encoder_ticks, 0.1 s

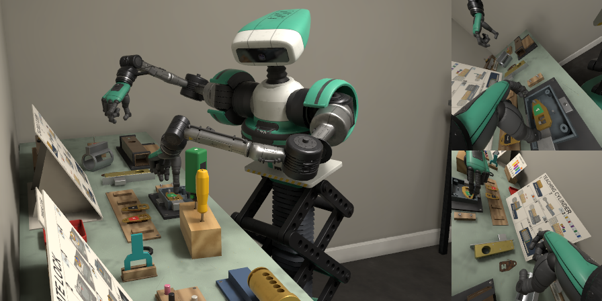R joints 109 115 -74 120 106 -75 -11, 365 -443 180, 1 -1 -100, 95 32 1, 30, tips 16 16 107, 16 78 108, 6 44 74, -10 41 66, -22 39 59. L joints 86 21 -71 86 107 -74 -50, 459 -79 69, -4 -9 -100, 34 94 -10, 84, tips 15 3 124, 23 -96 125, 6 -96 125, -10 -41 61, -22 -40 55. Torso joints 200. Base. Camera 1436 1102 577, -69 -67 -26, -69 72 -1
3283,3352,1204,3419,3256,1195,1918,30,16,16,107,16,78,108,6,44,74,-10,41,66,-22,39,59,3021,2287,1239,3029,3268,1206,1484,84,15,3,124,23,-96,125,6,-96,125,-10,-41,61,-22,-40,55,200,0,0,2048

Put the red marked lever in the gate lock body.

3282,3352,1203,3419,3255,1196,1918,30,16,16,106,16,78,108,6,44,74,-10,40,65,-21,39,59,3043,2331,1216,3094,3205,1294,1660,82,15,2,124,24,-95,125,6,-96,125,-10,-41,63,-22,-40,58,201,0,0,2048
